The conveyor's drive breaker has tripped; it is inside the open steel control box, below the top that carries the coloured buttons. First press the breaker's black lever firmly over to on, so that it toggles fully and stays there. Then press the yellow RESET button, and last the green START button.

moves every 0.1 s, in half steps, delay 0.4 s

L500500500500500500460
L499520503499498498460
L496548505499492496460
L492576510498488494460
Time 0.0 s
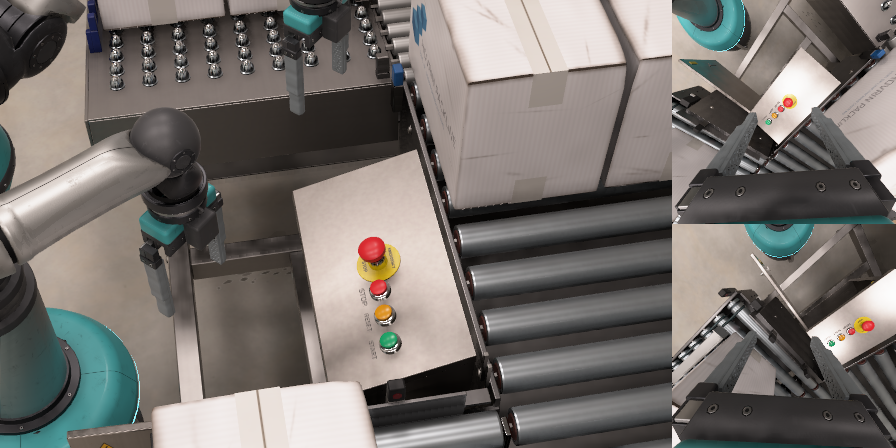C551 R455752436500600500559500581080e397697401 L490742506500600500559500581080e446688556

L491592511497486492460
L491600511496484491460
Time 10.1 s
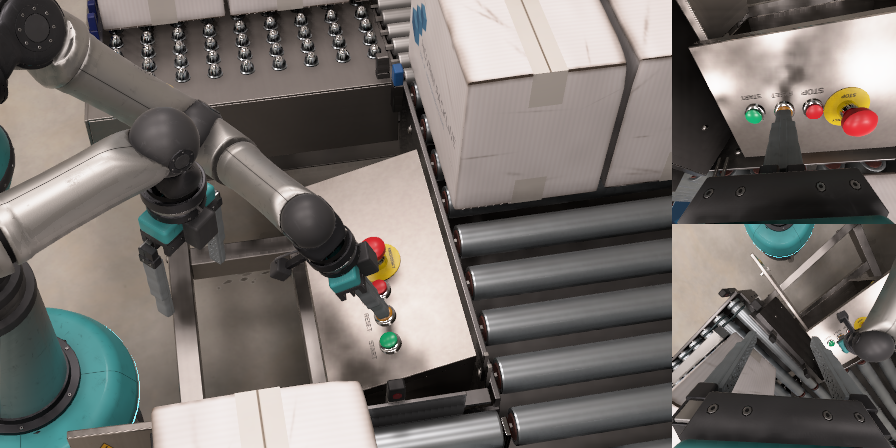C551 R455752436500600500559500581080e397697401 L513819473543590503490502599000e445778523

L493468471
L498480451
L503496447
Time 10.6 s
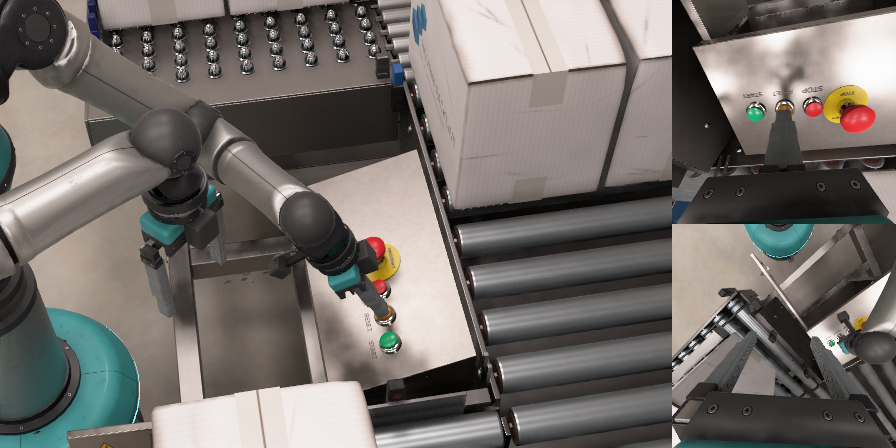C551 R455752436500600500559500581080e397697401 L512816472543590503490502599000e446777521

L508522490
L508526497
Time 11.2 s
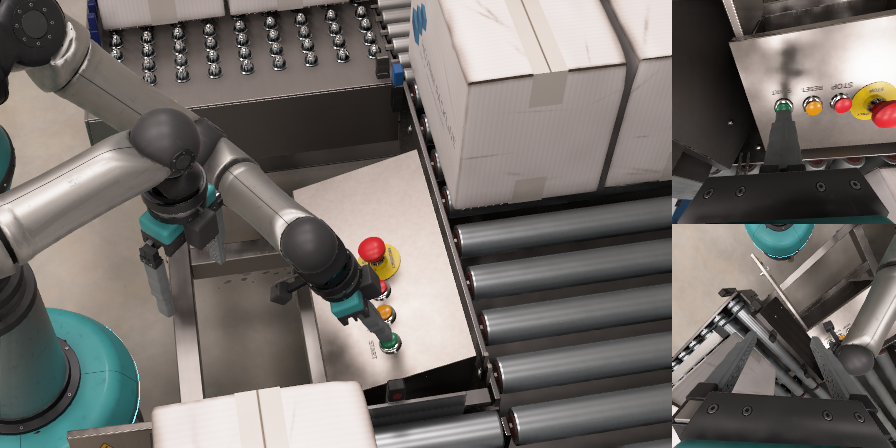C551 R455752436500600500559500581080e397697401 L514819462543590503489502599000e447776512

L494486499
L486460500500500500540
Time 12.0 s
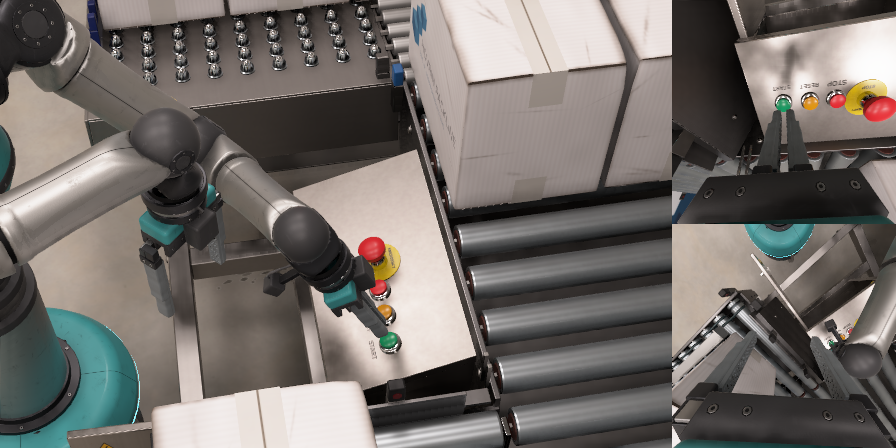C551 R455752436500600500559500581080e397697401 L510809463544590500490505599016e447777515

L471458536483498492537
L475464531486500493500
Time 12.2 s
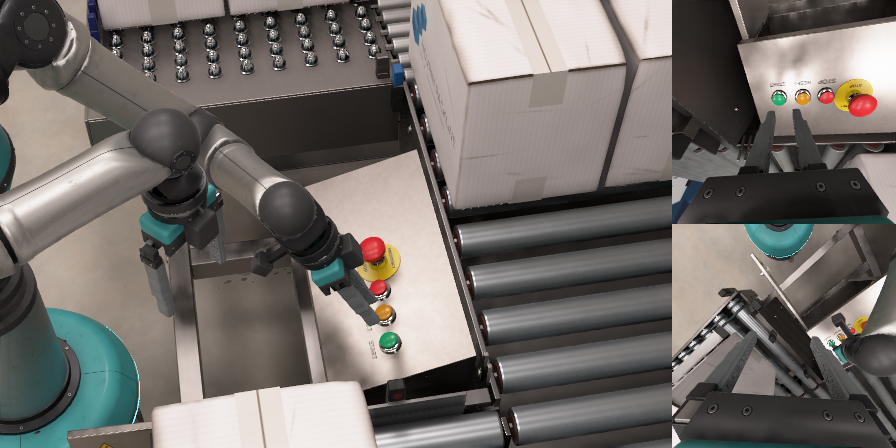C551 R455752436500600500559500581080e397697401 L507804466547588494490511599034e445778522

L484478520
hold
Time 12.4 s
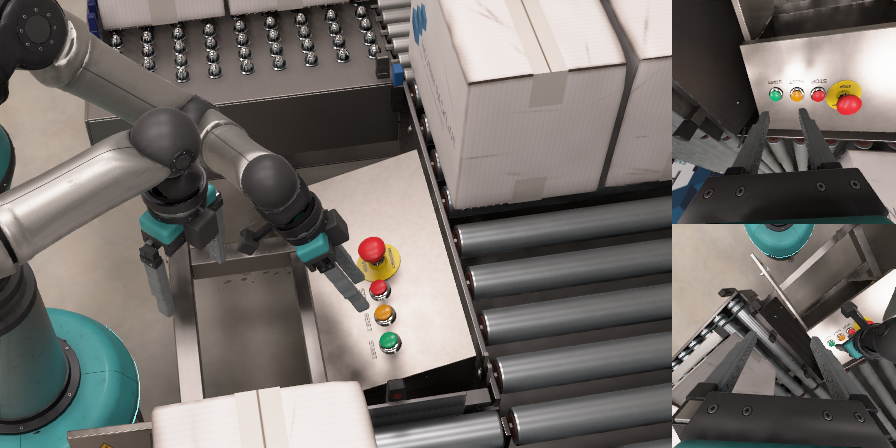C551 R455752436500600500559500581080e397697401 L502797471550585487490520597056e443779529

hold
hold
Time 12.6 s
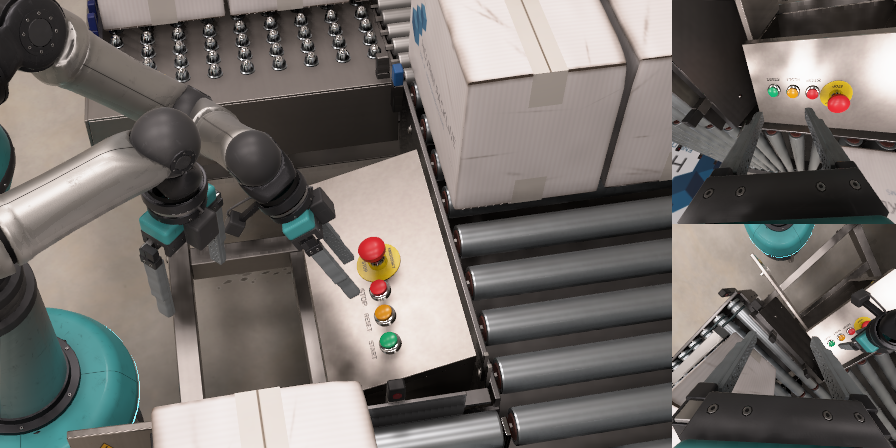C551 R455752436500600500559500581080e397697401 L500794474552584483491525597070e440779534

hold
hold
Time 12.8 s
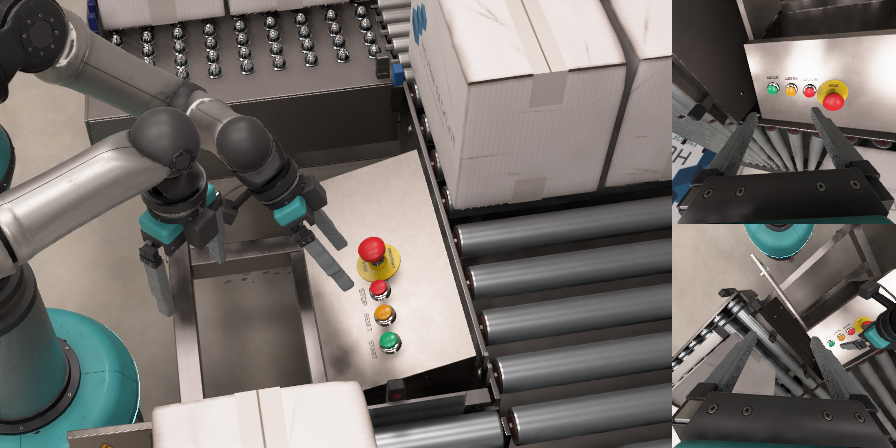C551 R455752436500600500559500581080e397697401 L499793474552583483492525596080e440779535

hold
hold
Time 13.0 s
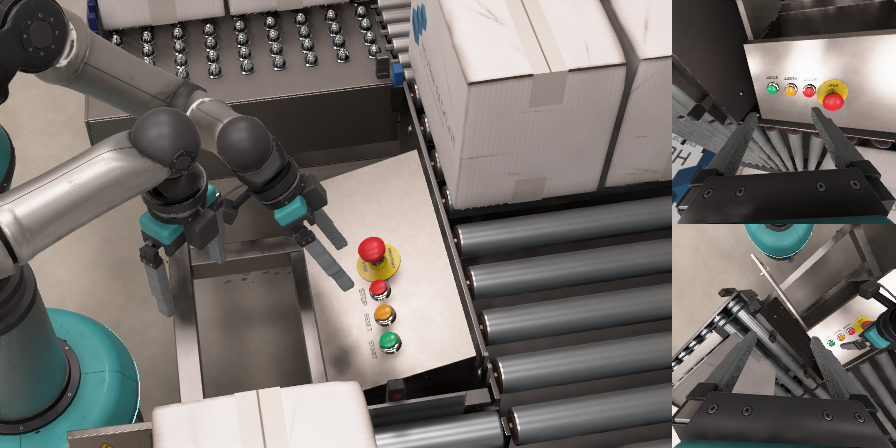C551 R455752436500600500559500581080e397697401 L499793475552584483491525596080e440779535

hold
hold
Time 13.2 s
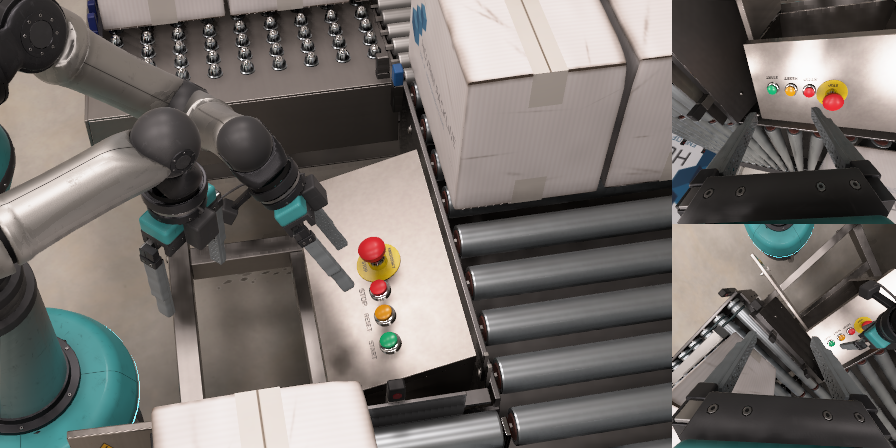C551 R455752436500600500559500581080e397697401 L499794474552584483491525596080e440779535

hold
hold
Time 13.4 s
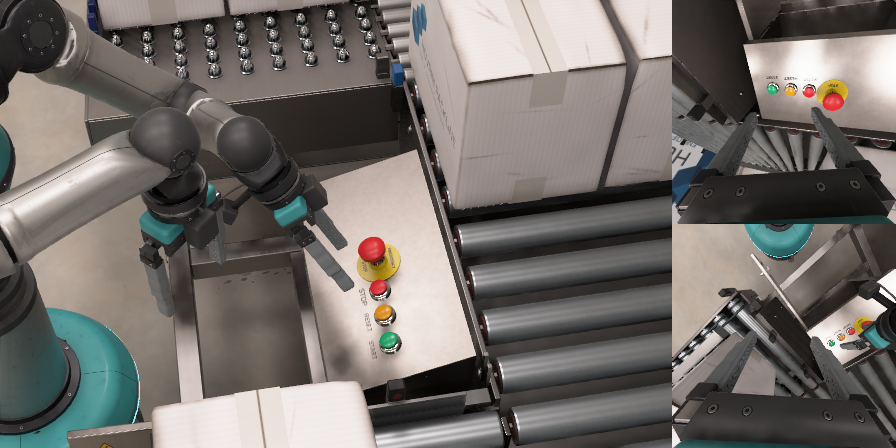C551 R455752436500600500559500581080e397697401 L499794474552584483491525596080e440779535

hold
hold
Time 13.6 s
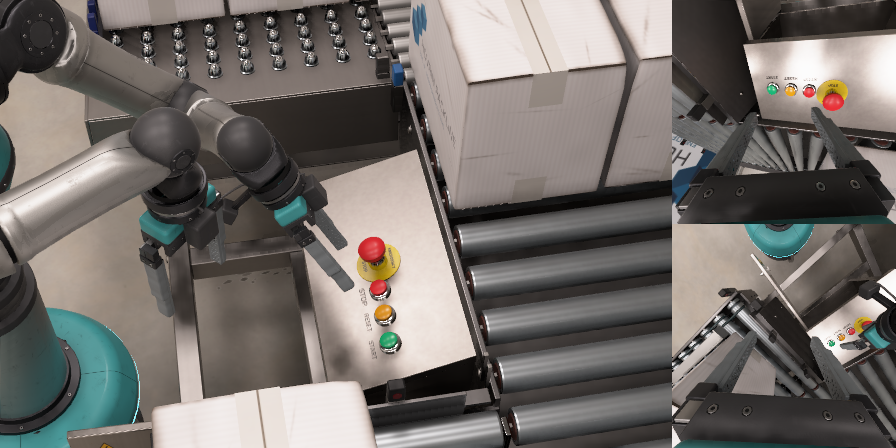C551 R455752436500600500559500581080e397697401 L499794474552584483491525596080e440779535

done
